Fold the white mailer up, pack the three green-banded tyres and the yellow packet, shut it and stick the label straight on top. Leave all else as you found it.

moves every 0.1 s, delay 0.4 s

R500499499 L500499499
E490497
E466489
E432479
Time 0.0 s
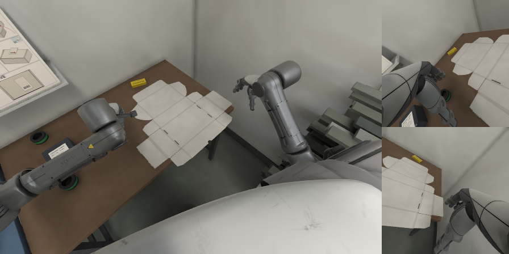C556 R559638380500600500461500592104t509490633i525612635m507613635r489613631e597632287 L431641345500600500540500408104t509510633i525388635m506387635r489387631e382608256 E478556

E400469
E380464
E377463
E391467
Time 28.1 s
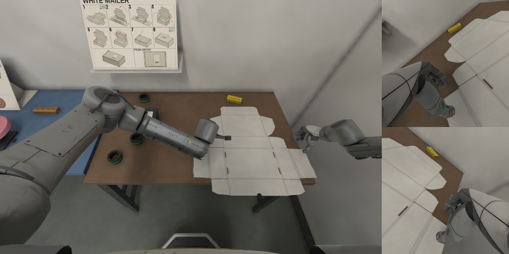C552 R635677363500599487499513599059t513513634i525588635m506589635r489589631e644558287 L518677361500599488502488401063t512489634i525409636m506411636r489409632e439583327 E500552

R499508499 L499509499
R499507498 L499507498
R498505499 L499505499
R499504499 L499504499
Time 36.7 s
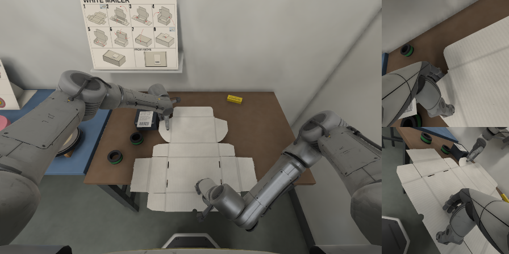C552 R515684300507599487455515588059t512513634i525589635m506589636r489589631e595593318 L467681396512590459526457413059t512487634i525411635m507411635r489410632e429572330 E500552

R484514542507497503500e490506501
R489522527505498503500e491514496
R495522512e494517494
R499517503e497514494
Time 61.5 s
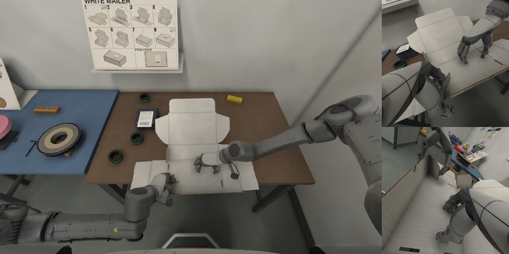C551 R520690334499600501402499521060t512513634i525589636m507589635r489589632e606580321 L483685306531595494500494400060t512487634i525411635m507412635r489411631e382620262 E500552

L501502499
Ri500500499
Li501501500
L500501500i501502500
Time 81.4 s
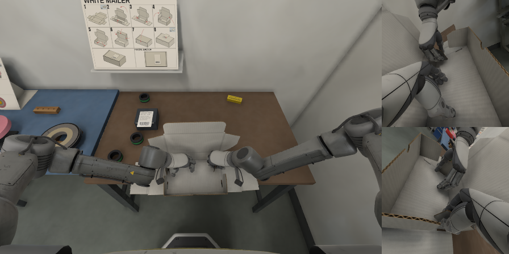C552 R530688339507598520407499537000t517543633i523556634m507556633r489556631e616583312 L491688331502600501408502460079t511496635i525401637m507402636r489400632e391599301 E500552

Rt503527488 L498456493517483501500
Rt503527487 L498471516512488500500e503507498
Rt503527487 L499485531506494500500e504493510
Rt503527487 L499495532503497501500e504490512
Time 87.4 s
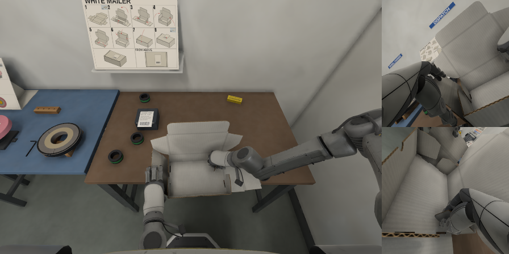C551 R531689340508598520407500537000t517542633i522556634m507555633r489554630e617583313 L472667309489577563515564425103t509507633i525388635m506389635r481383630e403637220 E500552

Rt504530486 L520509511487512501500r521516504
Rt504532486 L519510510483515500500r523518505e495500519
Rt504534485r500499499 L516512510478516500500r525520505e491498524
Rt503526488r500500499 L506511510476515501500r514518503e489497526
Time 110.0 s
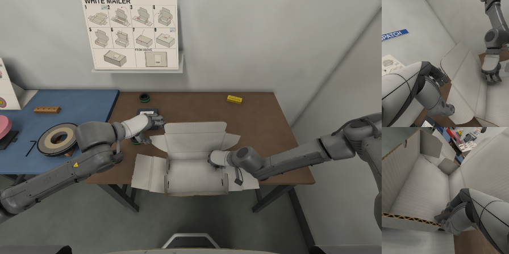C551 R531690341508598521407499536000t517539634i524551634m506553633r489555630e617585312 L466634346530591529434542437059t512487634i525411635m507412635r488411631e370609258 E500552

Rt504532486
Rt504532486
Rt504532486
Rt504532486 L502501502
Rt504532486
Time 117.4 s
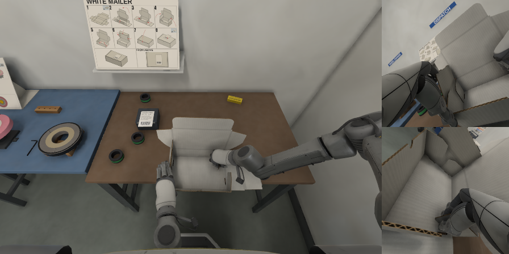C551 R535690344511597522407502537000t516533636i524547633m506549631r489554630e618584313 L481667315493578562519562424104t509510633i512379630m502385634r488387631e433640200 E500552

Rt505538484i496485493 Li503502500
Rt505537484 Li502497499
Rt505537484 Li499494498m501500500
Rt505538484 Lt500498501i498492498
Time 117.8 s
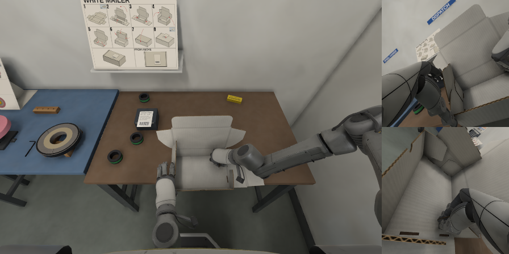C552 R534690342512597522407503536000t516536635i524549634m506550632r489554630e615582312 L480668314495579561521561423102t509510633i530395637m505388635r489388631e431640197 E500552

Rt505538484 Li498491497
Rt505538484 L499500500i499490497
Rt505538483 Li501491496
Rt505538483 Li500490496
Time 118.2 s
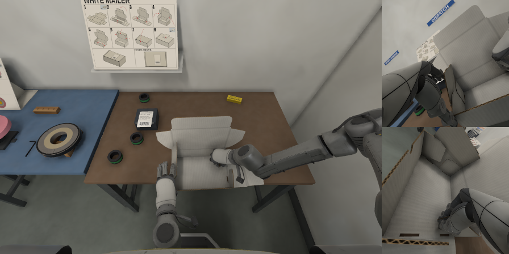C551 R534690343511597522407503537000t516536636i524549634m507550632r489554630e616583312 L481668314493579561519561423100t509510633i532398638m506389635r489388631e432640198 E500552

Rt505538483 Lt500498500i499491496
R498506498t505538483 Li498491496
R498510498t505538483 L499500499500499499500i498491496
R498513498t505538484 L498502495503494497500i499492496
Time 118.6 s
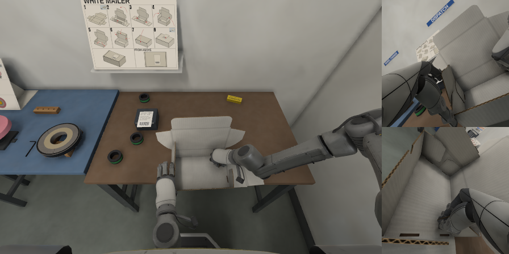C551 R534690343511597522407502537000t516536636i524549634m507550632r489554630e616583312 L480668314493579561519561423103t509509633i528392636m506389635r489388631e431640198 E500552

R498517498t505538484 L498505490506488494500i499493496
Rt505538483 L498506490508488491500t500501500
Rt505538483 L497506494509491490500i500495497
Rt505538483 L497505502507495492500t500501500i501495497
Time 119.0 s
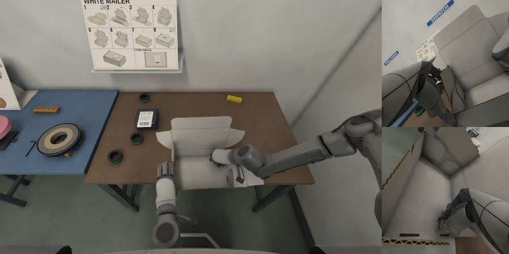C551 R534690343511597522407502537000t516536636i524549634m507550632r489554630e616583312 L480668314493579561519561423104t509508633i526387634m506389635r489388631e432640198 E500552

Rt505538483 L499503510504498496500i501496497
Rt505539483i496487493 L500501514
Rt505539484m499498499 L501500515i501496498
Rt505539484 L501500512i501497498
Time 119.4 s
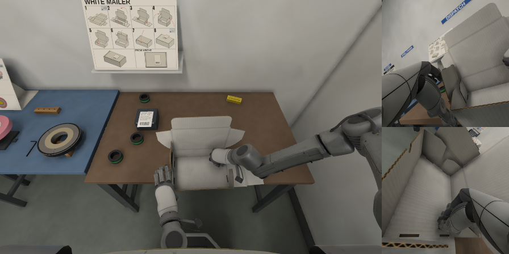C551 R534691344512597522407503537000t516535636i524548634m507549632r489554630e615583314 L479669311492573568538566435104t509508633i524384633m506389635r489388631e434640198 E500552

Rt505539484 L500501510i501497498
Rt505539483
Rt505539483 L500500504
Rt505539483
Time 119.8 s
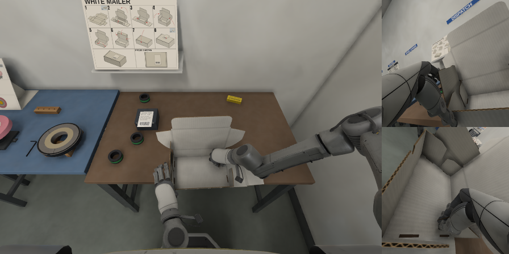C551 R534690344513597522407504537000t516535636i524548634m506549632r489554630e615583314 L480670316494570571541567438104t509510633i525384633m506389635r489388631e434641202 E500552

Rt505539483
Rt505539483 L500500502500500501500t500498500
Rt505539483 L503499503501501503500
Rt505539483 L507497505501502506500t500497501
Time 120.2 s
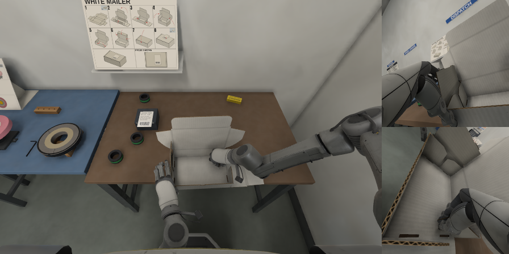C551 R534690344513597522407504537000t516535636i524548634m506549632r489554630e615583314 L480670318493570571541567438104t509510633i525385634m506389635r489388631e435642203 E500552

Rt505539483 L511497506499503507500
Rt505539483 L513498506496503507500t501496501
Rt505539483 L513500505494504508500t501495501
Rt505539483 L513502505493505509500
Rt505539483 L513504504493504507500t501495501i501495497
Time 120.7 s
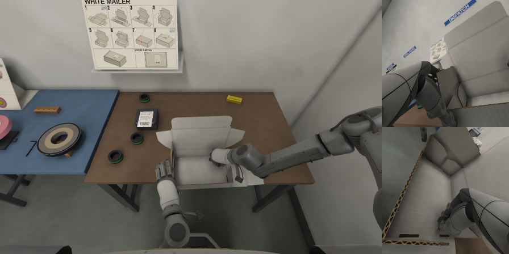C551 R534690344513597522407504537000t516535636i524548633m506549632r489554630e615583314 L481669319491569572537569438104t509511632i525385634m506389635r489388631e436642204 E500552

Rt505539483 L513506504494503505500i501495497
Rt505539483 L509505503496502503500i501496497
Rt505539483 Lt500498500
Rt505539483 Li503496498
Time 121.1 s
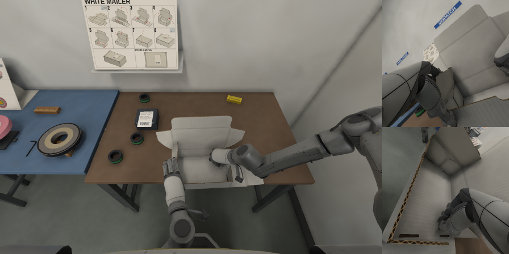C551 R534690344513597522407504537000t516535636i524548634m506549632r489554630e615583314 L485669320487573567527568432104t509509633i525385634m506389635r489388631e440643205 E500552

Rt505539483
Rt505539483 L500501502499501500500
Rt505539483 L502503504492506500500e491502506
Rt505539483 L504505505485512500500i503497498e482504514
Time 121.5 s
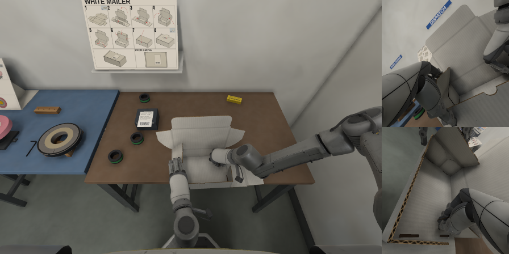C551 R534690344512597522407504537000t516535636i524548634m506549632r489554630e615583314 L489670321485577563520564426104t509507633i524384634m506389635r489388631e444643206 E500552

Rt505539483 L504506508480514499500i503497498e478505524
Rt505539483 L503507510478513499500t500501501i503497498e478506534
Rt505539483 L502507511477511499500t499503500i502497498e477506544
Rt505539484 L501506510476510500500e477505552
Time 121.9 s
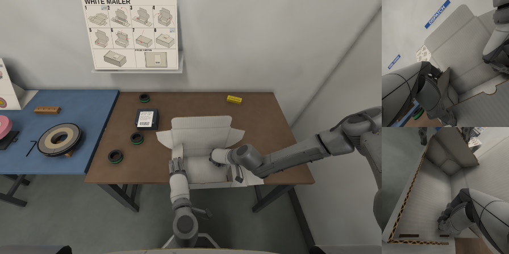C551 R534690344512597522407504537000t516535636i524548634m506549632r489554630e615583314 L490671321487579560518561423104t509506633i525384633m506389635r489388631e443643207 E500552

R500517498t505539483 L500501506475510501500t500501500e485503549
Rt505539483 L499495502474512502500i499499499e494502543
Rt505539484 L496492501475516504500i498502501e494499544
Rt505539484 L493493503475521505500i498502501m501503501
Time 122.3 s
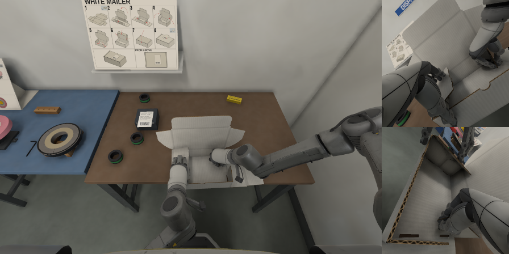C551 R534691344512597522407504537000t516535636i524548634m506549632r489554630e615583314 L492674323497592539504539408104t509507634i526385634m506389635r489388631e433646220 E500552

Rt505539483 L489496504479526506500m501504501
Rt505539483 L486499505484529505500m501504501
Rt505539483 L485503505489531504500m501504501
Rt505539484 L486505505493530503500
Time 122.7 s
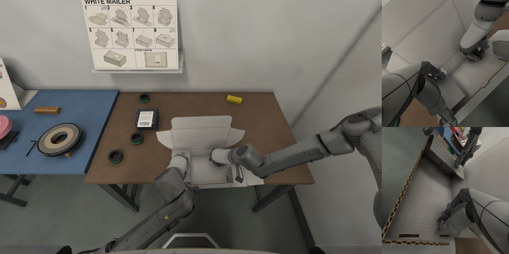C551 R534690344512597522407504537000t516535636i524548634m506549632r489554630e615583314 L491672323499600502484502401104t509509633i526388635m506386634r489388631e427646239 E500552

Rt505539484 L489505504496520502500
Rt505539484
Rt505539484
Rt505539484 Lr499500500
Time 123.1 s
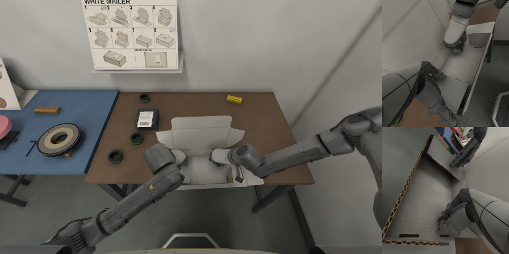C551 R534690344513597522407504537000t516535636i524548633m506549632r489554630e615583314 L487671323489598483452480415104t509509633i525390635m507388635r489388631e417641256 E500552

Rt505539483 L498502501499500501500t500498500m499503500r499501500
Rt505539483 L495505505499510501500t501495500i500503500m499505500r500505500
Rt505539484 L491508509499522500500t501492500i500506500m499508500r500508500
Rt505539484 L489509512499528499500t502491500i500508499m500510500r500510500
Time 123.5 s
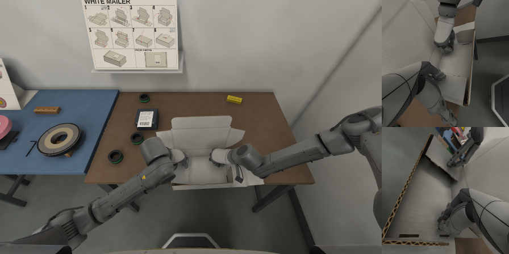C551 R534690344513597522407504537000t516535636i524548633m506549632r489554630e615582314 L484672324483597483433476430103t509509633i525390635m507389635r489388631e412638261 E500552

Rt505539483 L490509514500528499500t502490500m500512500r500511500
Rt505539483 L492509514500525498500t502490500i500506499m500513500r500511500
Rt505539484 L493508514500521498500t501494500i500508500m500512500r500511500
Rt505539484 L495507513500517498500t501494500i500506500m499506500r500505500
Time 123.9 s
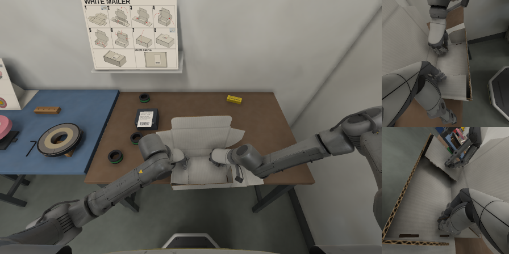C551 R534690344513597522407504537000t516535636i524548634m506549632r489554630e615583314 L482674326479597487419475447091t510502634i524396637m506393635r489394631e408636265 E500552

Rt505539484 L497507511500513497500t501496500i500506500m499500500r500504500
Rt505539483 L498507508500508497500t500500501i500501500m499500500
Rt505539483 L499507506500505496500t500494500i500504500m500503500r500503500
Rt505539484 L501507504500502496500t500494500r500501500
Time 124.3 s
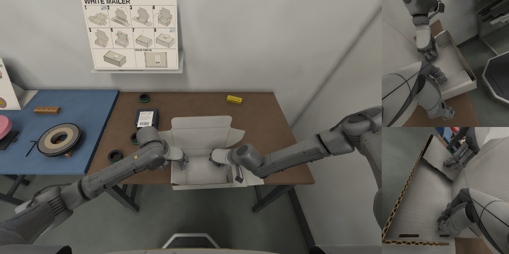C551 R534690344513597522407504537000t516535636i524548633m506549632r489554630e615582314 L480677332478598495405478479070t512491634i524405635m507405635r489408631e401628275 E500552

Rt505539484 L502506503500500496500t500494499i500504500m500503500r500501500
Rt505539484 L503506502500499496500t500495499i500505500m500504500r500501500
Rt505539483 L504505501500499497500t499504500i500501500r500499500
Rt505539483 L506505501501499498500r500499500
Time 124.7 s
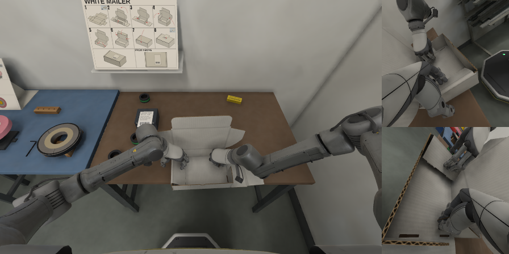C551 R534690344513597522407504537000t516535636i524548633m506549632r489554630e615582314 L480679334484599498402483491062t513486634i525409635m507407635r489411631e399625278 E500552

Rt505539484 L506505500501500498500
Rt505539484 L505504500500500498500i500499501m500501501
Rt505539484 L504503501500500498500
Rt505539483 L503502501
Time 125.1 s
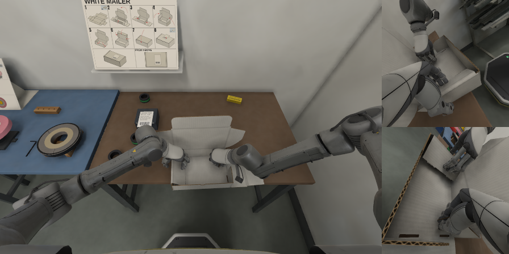C551 R534690344513597522407504537000t516535636i524548633m506549632r489554630e615582314 L482681335489599498401488491054t513482634i525413635m507410635r489411631e399626277 E500552

Rt505539483
Rt505539484
Rt505539484
Rt505539484
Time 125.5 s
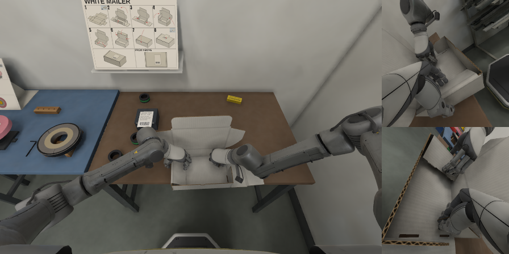C551 R534690343513597522407504537000t516535636i524548633m506549632r489554630e615582314 L484682335492600499401492491060t512487634i525411636m507411636r489411631e400627276 E500552

Rt505539483 Li500500499
Rt505539483 L499501500
Rt505539484 L498501500
Rt505539484 L498501500
Rt505539484
Rt505539483 Lm500502499
Rt505539483
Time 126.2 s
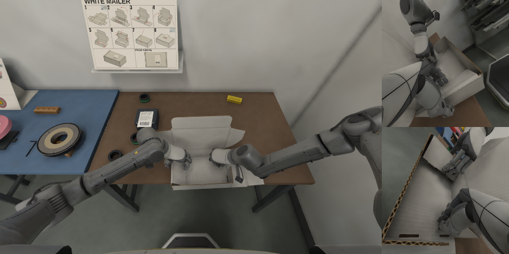C551 R534690343513597522407504537000t516535636i524548633m506549632r489554630e615582314 L484682335492600499401492491060t512487634i525411635m506411636r489411631e401627276 E500552

Rt503526491i498491496 L501500501t500497500i500503500m500501499r500502500
R501516498t501506499i500498499m500499500 L505499503500499499500t501495500i500505500r500505500
R502514498500499503500t500499500i500501500m500501500 L507499504
R503512498499499503500i499502501r500501500 L504501503t501496500i500499500r500505500
R505511498499499503500i500503501m500502500r500502500 L500502502t500498500i500501501
R506508498499498503500t500499500i500503500m500502500 L498504501t501485498i499508500m500504500
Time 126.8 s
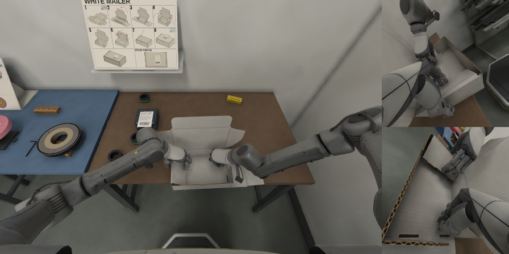C551 R534690343513597522407504537000t516534636i525548633m506549632r489554630e615582314 L484682335492600499401492491058t513486634i525412635m507411635r489412631e400627276 E500552

R506506498t499496500i500505500m500504500r500504500 L498506500t502478496i499514498m500506499r500503500
R506504499500499502500t499494500i501513500m500510502r500509501 L498507499t501482497i499511498m500505500
R506502499499499502500t499494499i502522499m500514503r500510501 L498508499t500482497i499512498m500506500r500503500
R505500499499499502500t499491498i501527499m500514502r500510501 L498508499t500484497i499511499m500506500r500503500
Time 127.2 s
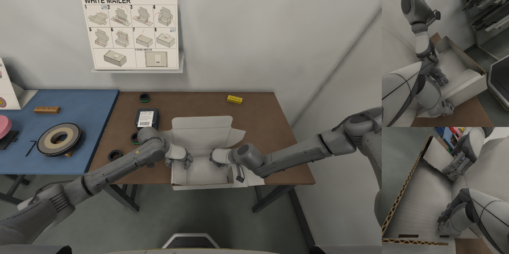C551 R534690343511597520407503536000t516534636i524550634m506550632r489555630e616582313 L485682335493600499401493490054t513483634i525414636m507411635r489417631e402628276 E500552

R504498499499499502500t498489498i500528499m501514501r500511501 L498507499t499485496i500512498m500507499r500503500
R502495499499499501500t499491499i498524499m501513501r500511501 L498506499t499486496i500512497m500507499r500503500
R502494499499499501500t499493501i499509502m500513501r500512500 L497506499t498488497i499512497m500507499r500503499
R502494500499498501500t499493501i500500503m500512500r500512500 L496505499t497489497i499511497m500505499r500503499
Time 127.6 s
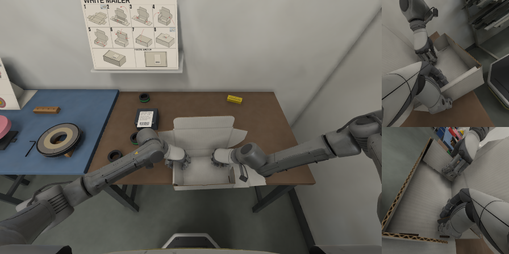C552 R536690342509598519406502534013t515531635i525560633m506560634r489564630e618582310 L484684335493600499401493490034t515470632i524423634m507418634r489420631e401628275 E500552

R504493500499496501500t499493501i501499503m500511500r500513500 L496505499t497489497i499510498m500505500r500503500
R507489499499490501500t499495500i501500501r500508500 L495506499t497488496i499512497m500504500r500502500
R510480498500483501500r500503500 L494506499t497486495i499515496m500505499r500502500
R512465497502477501500t500500499 L493507499t497485495i498516495m500505499r500503500
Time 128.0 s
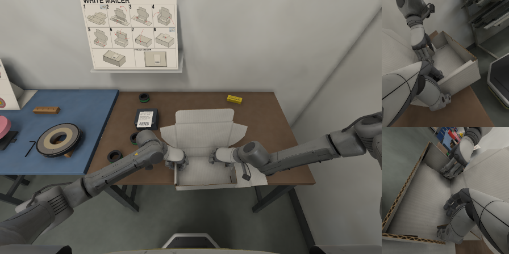C552 R537688342507598517405501533051t513517634i524590634m506580636r489580631e620581309 L483687335493600499401493490012t517459630i524433633m506428633r489424631e401628274 E500552

R507456494502480502500t500501500 L493507499t496486495i498516495
R489459486502498505500 L492506499t496485494m500505498r500502500
R471469479502517508500 L491506499t495486494i498516495r500503500
R460481476501530510500e503523490 L491506499t495486494
